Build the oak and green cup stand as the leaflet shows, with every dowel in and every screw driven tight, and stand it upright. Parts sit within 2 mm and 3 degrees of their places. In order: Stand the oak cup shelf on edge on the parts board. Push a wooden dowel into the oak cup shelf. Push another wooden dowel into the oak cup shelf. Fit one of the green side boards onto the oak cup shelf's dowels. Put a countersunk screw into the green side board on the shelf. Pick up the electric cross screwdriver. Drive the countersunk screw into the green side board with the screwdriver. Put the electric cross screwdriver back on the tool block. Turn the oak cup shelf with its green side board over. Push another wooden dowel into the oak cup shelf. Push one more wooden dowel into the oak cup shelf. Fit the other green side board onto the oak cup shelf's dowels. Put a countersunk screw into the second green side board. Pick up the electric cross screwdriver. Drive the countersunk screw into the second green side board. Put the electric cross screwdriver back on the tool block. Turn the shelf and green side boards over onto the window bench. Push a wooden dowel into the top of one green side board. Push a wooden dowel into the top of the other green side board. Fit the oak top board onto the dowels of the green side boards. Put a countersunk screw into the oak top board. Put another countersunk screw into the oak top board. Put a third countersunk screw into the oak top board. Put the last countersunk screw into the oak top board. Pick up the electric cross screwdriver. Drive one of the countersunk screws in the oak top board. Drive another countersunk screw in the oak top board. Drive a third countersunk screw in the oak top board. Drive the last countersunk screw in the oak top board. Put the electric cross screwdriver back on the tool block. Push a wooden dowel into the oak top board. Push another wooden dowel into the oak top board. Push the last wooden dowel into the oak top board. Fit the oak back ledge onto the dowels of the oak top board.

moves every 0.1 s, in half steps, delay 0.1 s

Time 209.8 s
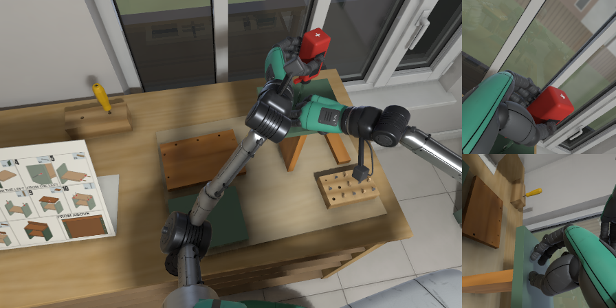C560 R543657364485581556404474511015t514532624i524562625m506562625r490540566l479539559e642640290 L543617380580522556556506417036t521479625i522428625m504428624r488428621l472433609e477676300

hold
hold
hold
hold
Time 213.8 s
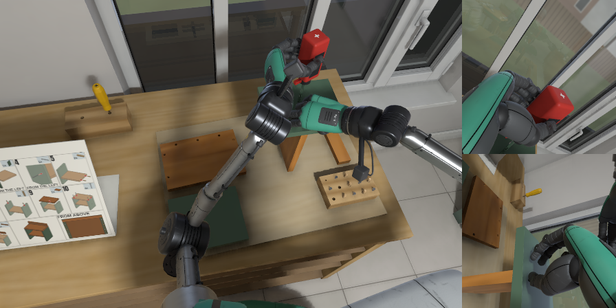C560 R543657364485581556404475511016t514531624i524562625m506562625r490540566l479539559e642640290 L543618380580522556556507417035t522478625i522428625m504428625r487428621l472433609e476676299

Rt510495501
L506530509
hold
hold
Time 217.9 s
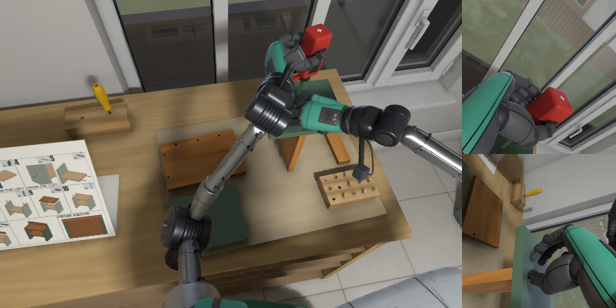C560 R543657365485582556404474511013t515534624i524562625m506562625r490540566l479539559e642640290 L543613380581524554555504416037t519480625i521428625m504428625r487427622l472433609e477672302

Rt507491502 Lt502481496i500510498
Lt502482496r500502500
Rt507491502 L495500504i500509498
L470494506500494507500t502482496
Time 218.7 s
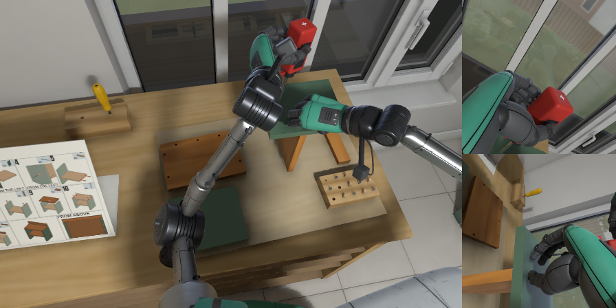C560 R543657365485582556404474511015t515532624i524562625m506562625r490540566l479539559e642640290 L532612381573532560561509421037t520480625i521428625m503428625r487428622l472433609e471669302

Rt506491502 L393526514500476529500t502483497r500502499e438498474
L396524513500476529500e440496470
L397526511499476528500e443496470
L396526513499476528500e446496469
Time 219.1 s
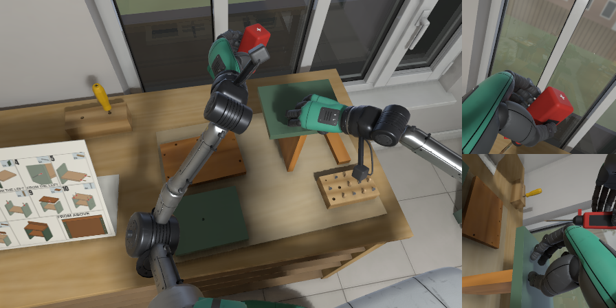C560 R543657364485582556404474511016t514531624i524562625m506562625r490540566l479539559e642640290 L509617384553544572571523433037t521480625i521428625m503428625r487429621l472433609e458668297

L395528515500474529500e448496466
Rt507492502 L396528516500474529500e452494464
L396526516500474526500e455494463
L395528515501474520500e459498464
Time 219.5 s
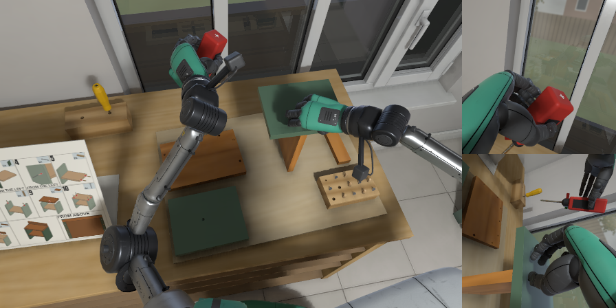C560 R543657364485582556404474511016t514531624i524562625m506562625r490540566l479539559e642640290 L486623386530553579575538446037t522480625i521428625m503429625r487429621l472433609e447667290

L395528515505474515500e465502463
R501518506t507492501 L395528515507472507500e471504464
L395528515512470500500e479508470
L396530513514468493500e489514473
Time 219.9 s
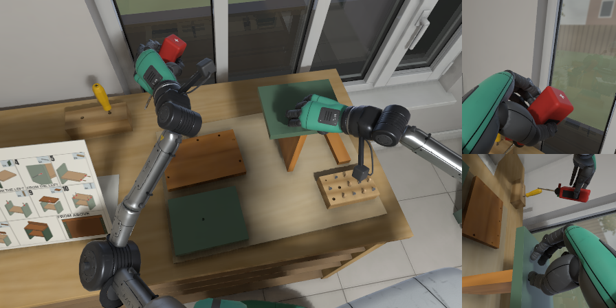C560 R543657364485582556404474511015t514531624i524562625m506562625r490540566l479539559e642640290 L463629389508553584579548462037t522480625i521428625m503429625r487429621l472433609e440667282

L396532513517466485500e498518482
Rt507493502 L395530515520466480500e503518488
L394532516522466481500e509520497
L394530516522466481500e515518503
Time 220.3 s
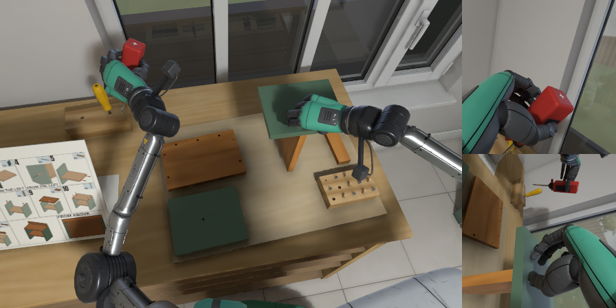C560 R543657365485582556404474511015t514531624i524562625m506562625r490540566l479539559e642640290 L440636392492543590589543487037t522480625i521428625m503429625r487429621l472433609e438670277

L395532515521466478500e519514510
L395530515521466478500e521508519
L395530515521466478500e523504527
L395530515521466478500e526496534
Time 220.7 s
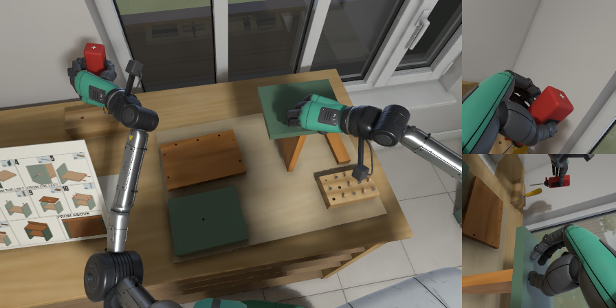C560 R543657365485582556404475511015t514532624i524562625m506562625r490540566l479539559e642640290 L417642394476531592594529515037t522480625i521428625m503429625r487429621l472433609e442673279

L396530516520466480500e527486539
L404530516521468483500t501483496r500500501e526478541
L416534512518472483500
Rt507492503 L446540510512482489500
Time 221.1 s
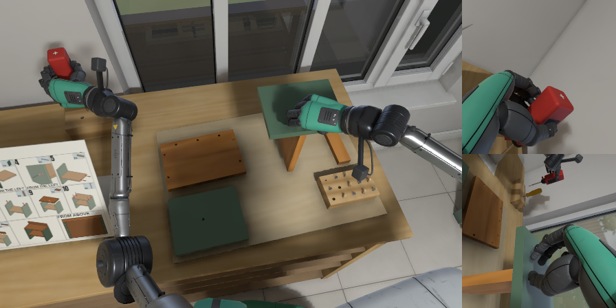C560 R543657365485582556404475511015t514532624i524562625m506562625r490540566l479539559e642640290 L394648397458522588591512540037t522480625i521428625m503429625r487429621l472433609e447671287

L477542506506492494500r500502500
L495530504
L501510503501498498500
hold
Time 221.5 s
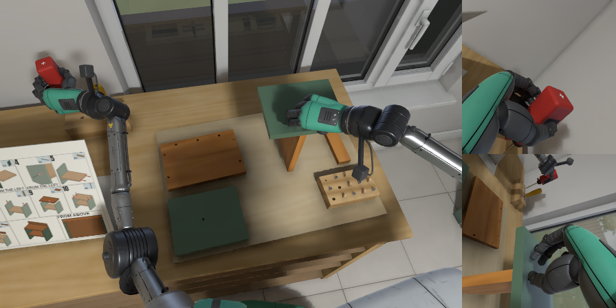C560 R543657364485582556404475511015t514532625i524562625m506562625r490540566l479539559e642640290 L386655398453519586588505547037t522480625i521427625m503428625r487429622l472433609e449670290

Rt507492501
Rt506492501
L501500503
hold
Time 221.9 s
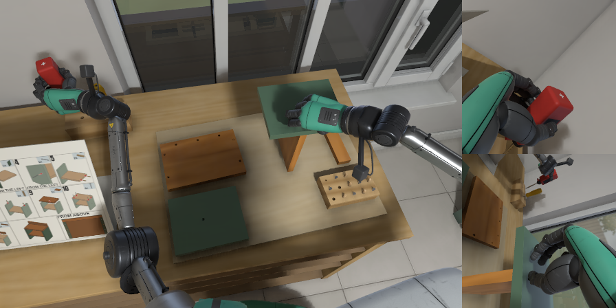C560 R543657364485582556404475511015t514532624i524562625m506562625r490540566l479539559e642640290 L386656398452519586588504548037t522480625i521427625m503428625r487429622l472433609e449669290

hold
Rt506492502 L499502504496500502500
L499506504492500504500
Rt506491502 L498508506488500507500
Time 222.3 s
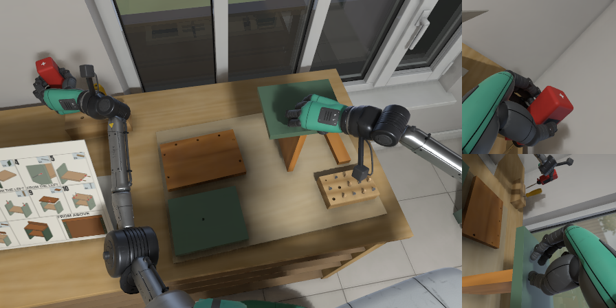C560 R543657364485582556404475511015t514532624i524562625m506562625r490540566l479539559e642640290 L386656398452520586588505548037t522480625i521427625m503428625r487429622l472433609e449669290

L498510506488500507500
L500512507
L502514504498500503500
L501516503
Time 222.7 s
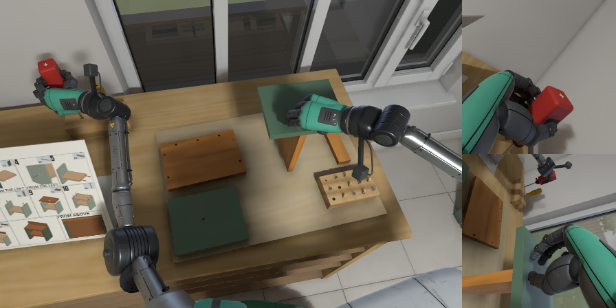C560 R543657364485582556404475511015t514532624i524562625m506562625r490540566l479539559e642640290 L386658399451523584587512547037t522480625i521427625m503428625r487429622l472433609e450669291

L501518503
L501512503
hold
hold
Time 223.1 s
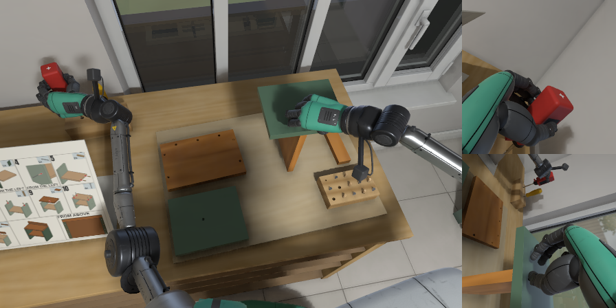C560 R543657364485582556404475511015t514532624i524562625m506562625r490540566l479539559e642640290 L386661399451523584587513547037t522480625i521427625m503428625r487429622l472433609e450670290

hold
Rt506491501
hold
hold
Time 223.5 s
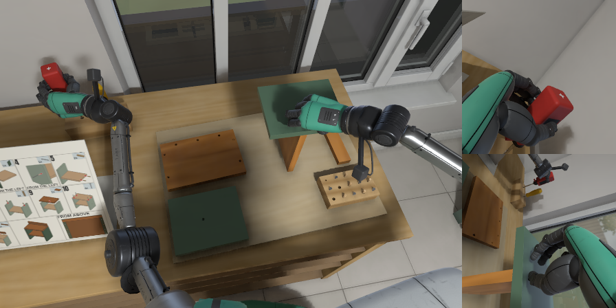C560 R543657364485582556404475511015t514531624i524562625m506562625r490540566l479539559e642640290 L386661399451523584587513547037t522480625i521427625m503428625r487429622l472433609e450670290

Rt506492502
Lm500505498r500502499
hold
hold
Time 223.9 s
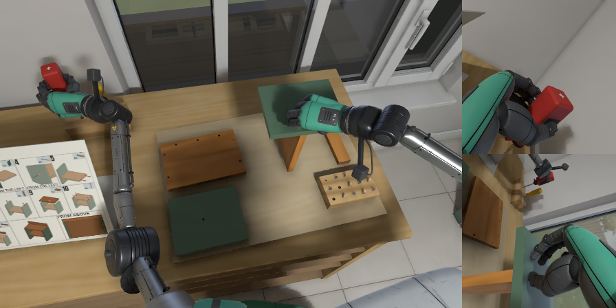C560 R543657365485582556404475511016t514531624i524562625m506562625r490540566l479539559e642640290 L386661399451523584587513547037t522480625i521427625m503428625r487429622l472433609e450670290

Rt506493502
hold
hold
hold
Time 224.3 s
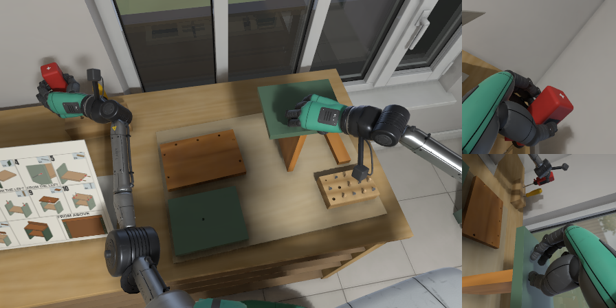C560 R543657365485582556404475511015t514532624i524562625m506562625r490540566l479539559e642640290 L386661399451523584587513547037t522480625i521428625m503429625r487430621l472433609e450670290

Lt499484497i501509499m501504499r500501500
hold
hold
hold
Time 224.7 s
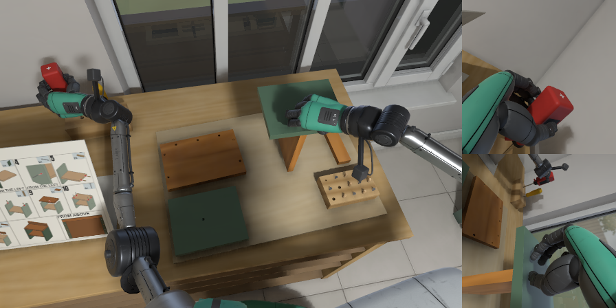C560 R543657364485582556404475511015t514532624i524562625m506562625r490540566l479539559e642640290 L386661399451523584587513547037t522480625i522427626m503429625r487429622l472433609e450670290

hold
hold
hold
hold
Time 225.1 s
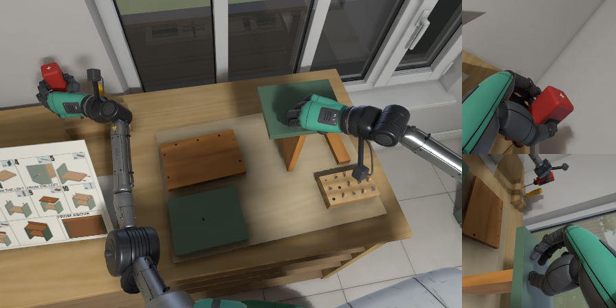C560 R543657365485582556404475511015t514532624i524562625m506562625r490540566l479539559e642640290 L386661399451523584587513547037t522480625i522428626m503429625r487429622l472433609e450670290

Rt507492502
hold
hold
hold
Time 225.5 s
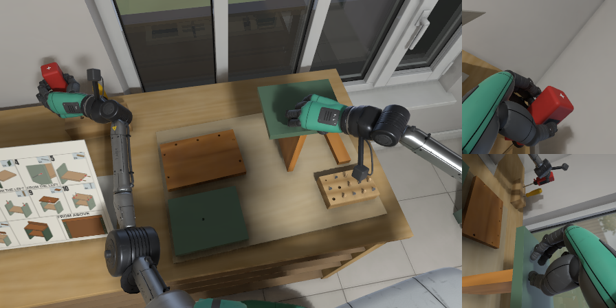C560 R543657365485582556404475511015t514532624i524562625m506562625r490540566l479539559e642640290 L386661399451523584587513547037t522480625i522428626m503429625r487429622l472433609e450670290

hold
hold
hold
hold
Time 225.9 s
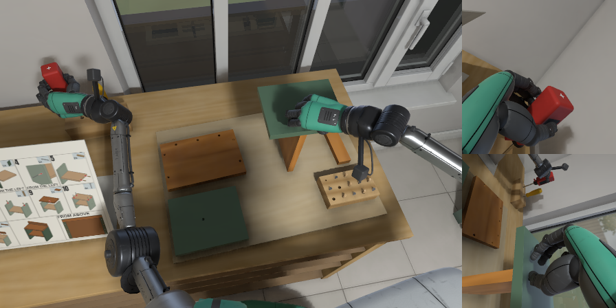C560 R543657365485582556404475511015t514532624i524562625m506562625r490540566l479539559e642640290 L386661399451523584587513547037t522480625i522428626m503429625r487429622l472433609e450670290

hold
hold
hold
hold
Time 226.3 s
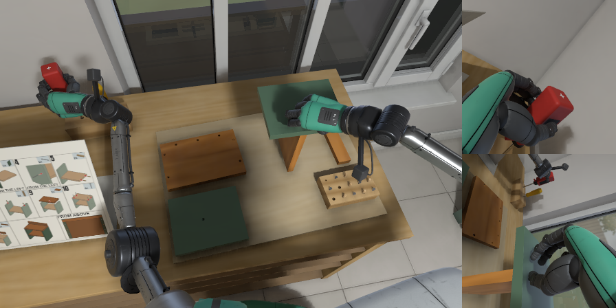C560 R543657365485582556404475511015t514532624i524562625m506562625r490540566l479539559e642640290 L386661399451523584587513547037t522480625i522428626m503429625r487429622l472433609e450670290

hold
hold
hold
hold
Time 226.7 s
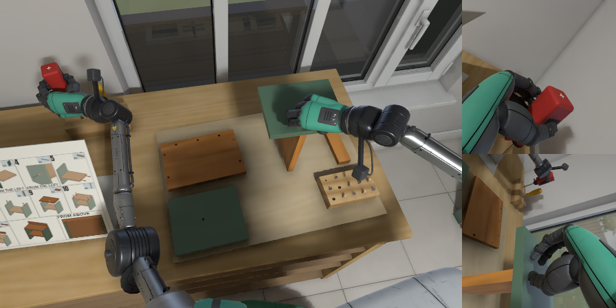C560 R543657365485582556404475511015t514532624i524562625m506562625r490540566l479539559e642640290 L386661399451523584587513547037t522480625i522428626m503429625r487429622l472433609e450670290

hold
hold
hold
hold
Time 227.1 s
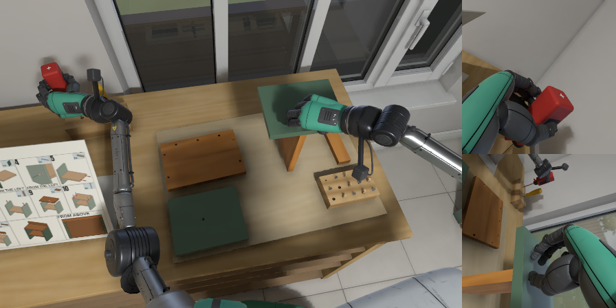C560 R543657365485582556404475511015t514532624i524562625m506562625r490540566l479539559e642640290 L386661399451523584587513547037t522480625i522428626m503429625r487429622l472433609e450670290

L501516503
L501530503
L501540503
L501540503
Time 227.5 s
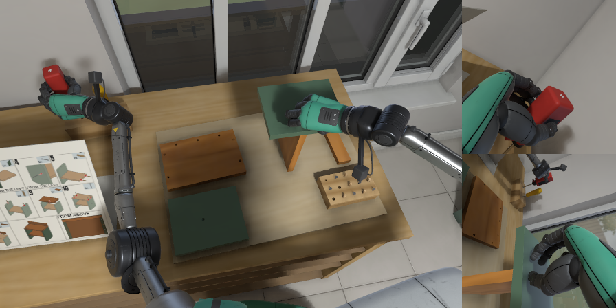C560 R543657365485582556404475511015t514532624i524562625m506562625r490540566l479539559e642640290 L386664399451523584587513547037t522480625i522428626m503429625r487429622l472433609e450670290

L502540501
L500536500
L501528503
L501520503t499488498i500507499m500503499
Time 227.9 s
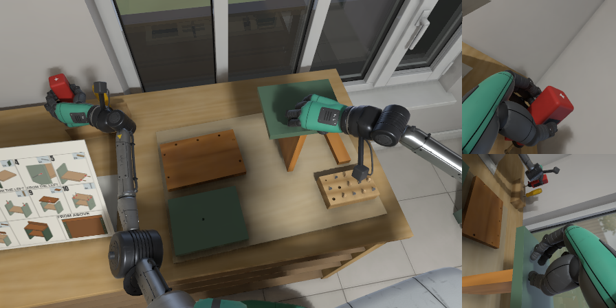C560 R543657365485582556404475511015t514532624i524562625m506562625r490540566l479539559e642640290 L386672399451523584587513547037t522480625i522428626m503429625r487429622l472433609e451672289

L501510503t500496500i500502500m500501500r500501500
Rt507492503 Lt500501500i500499500m500499500r500499500l500499500
Lt500501500i500499500m500498500r500498500l500498500
Lt500501500i500498500m500498500r500497500l500497500
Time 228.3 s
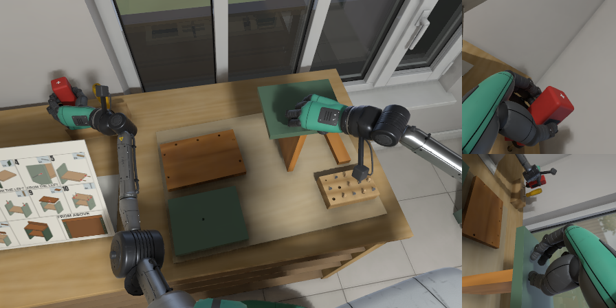C560 R543657365485582556404475511015t514532624i524562625m506562625r490540566l479539559e642640290 L386675399451523584587513547039t522481625i522427626m503428625r487429622l472432609e452673290

Rt507492502 Lt500502500i500497500m500497500r500497500l500497500
Rt507492501 Lt499505500i500494500m500495500r500493500l500493500
Lt496506499i500494499m500494500r500492500l501490500
Lt495503499i499496499m501495500r501494500
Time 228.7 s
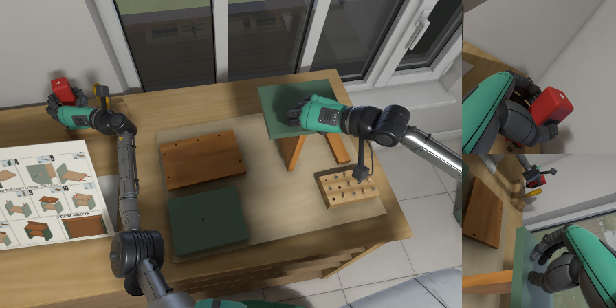C560 R543657364485582556404474511014t514532625i524562625m506562625r490540566l479539559e642640290 L386675399451523584587513547045t522484625i522423626m503424625r487425622l472428609e452673290

Lt495501500l500494500
Rt506491501 Ll500496500
Lt498500500
Ll500499500
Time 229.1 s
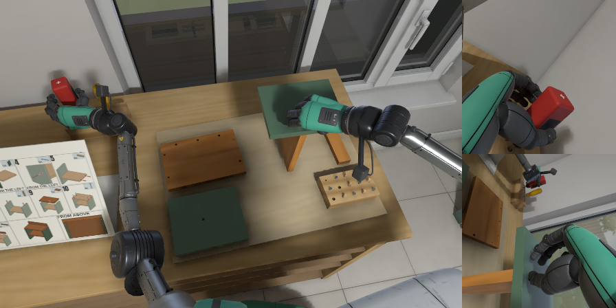C560 R543657364485582556404475511015t514532624i524562625m506562625r490540566l479539559e642640290 L386675399451523584587513547053t517487625i521419625m504420625r487419622l473418609e452673290

hold
hold
Rt507492502
hold
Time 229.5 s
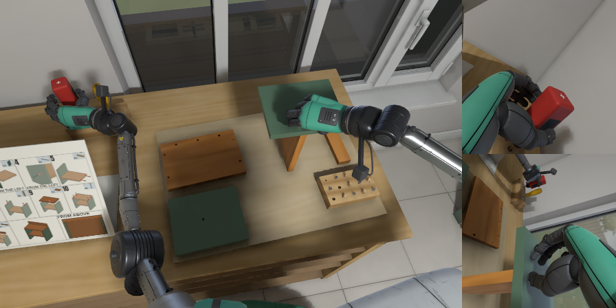C560 R543657365485582556404475511016t514531624i524562625m506562625r490540566l479539559e642640290 L386675399451523584587513547053t516487624i521419625m504420625r488419622l473417609e452673290

Lt499499500
hold
hold
hold
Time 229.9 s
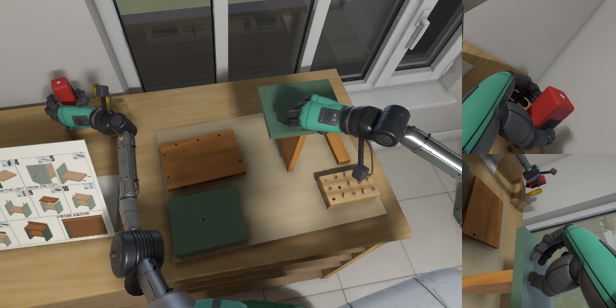C560 R543657365485582556404475511016t514531624i524562625m506562625r490540566l479539559e642640290 L386675399451523584587513547053t515487624i521419625m504420625r488419622l473417609e452673290

hold
Rt507493502 L517494478
R499516504t507493503 L536486452499502502500t500503500i500498500m500497500r500497500l500497500e468540439
L557482442493504510500t500505500i500496500m500495500r500495500l500495500e464542424
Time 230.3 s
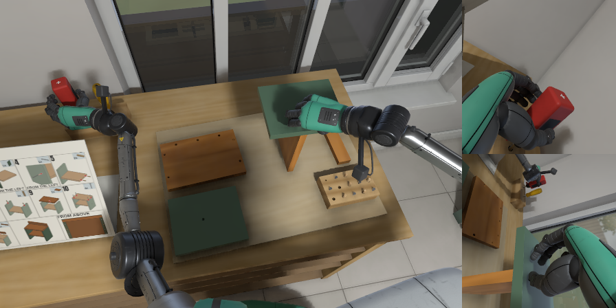C560 R543657365485582556404474511015t514532624i524562625m506562625r490540566l479539559e642640290 L387674397451523584587512547052t515487624i521419625m504420625r488419622l473417609e451674288

L572482449490508519500i500496500
R501518506 L586486456487514530500
L596484463486516536500
Rt508492501 L601486463482516538500e471506443
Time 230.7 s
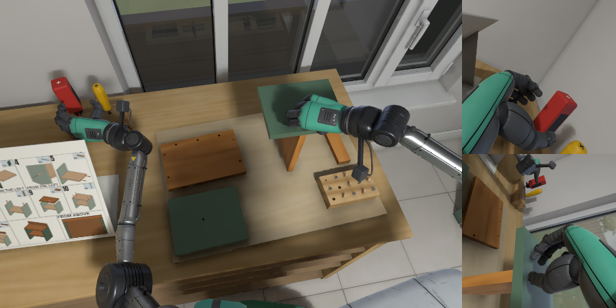C560 R543657364485582556404474511015t514532625i524562625m506562625r490540566l479539559e641640290 L401671385453522586587526541061t515491624i521415625m504415625r487415622l473412609e444682272

L601484463482518538500e469496449
L603486463484518540500e470490451
Rt507492501 L603486463483518541500
L601486463483518541500
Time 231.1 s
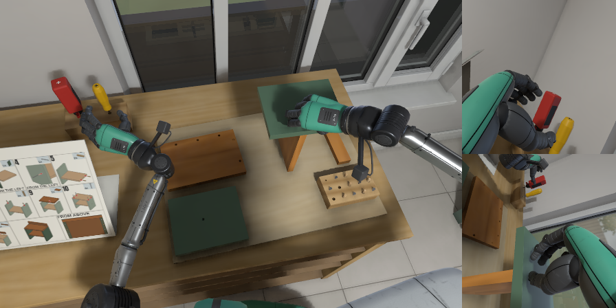C560 R543657364485582556404475511015t514532625i524562625m506562625r490540566l479539559e641640290 L422667377458521588581553526061t515491624i521415625m504415625r487414622l473412609e439682261

L598486464484518540500
L596490467485516541500e477478477
L592494469486516543500e477474485
L586498471489516546500e478474486
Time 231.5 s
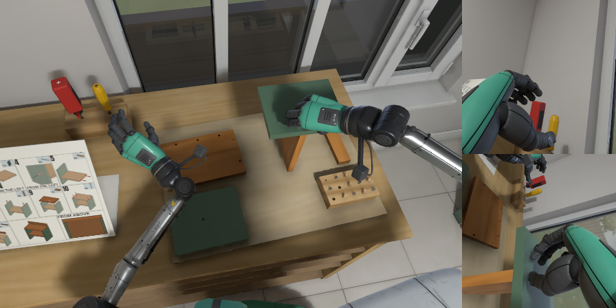C560 R543657364485582556404475511015t514531624i524562625m506562625r490540566l479539559e641640290 L443664369463520591564576510062t515491624i521415625m504415625r487414622l473412609e434679255

L582504473490516548500
L579506478491516549500
Rt508493502 L576508478491518549500
L574508479493518548500
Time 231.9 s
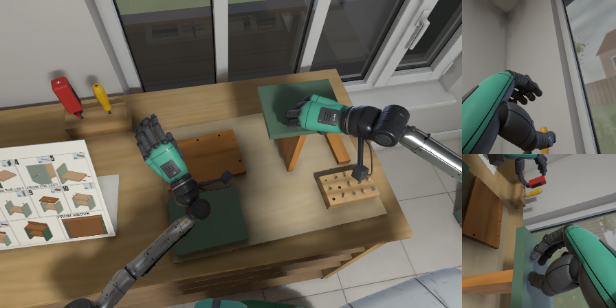C560 R543657364485582556404475511015t514531624i524562625m506562625r490540566l479539559e641640290 L461664362467515593536593498062t515491624i521415625m504415625r487414622l473412609e430674253

L574508479493516548500
L574510479491516549500
L574510479491516549500
L575510480493518551500
